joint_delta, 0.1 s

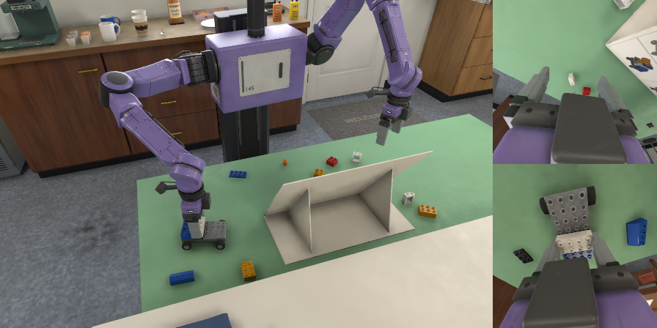R joints 110 65 52 98 -61 -82 -16, 502 -372 59, 0 0 -100, 93 -37 0, 63. L joints 158 14 -5 115 -4 -49 39, 450 319 162, 0 0 -100, 39 -92 0, 94. Torso joints 655. Base. Camera 1169 -444 787, -75 26 -62, 35 94 -3

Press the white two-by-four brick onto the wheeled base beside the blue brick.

R494498498498495509497488 B500500500
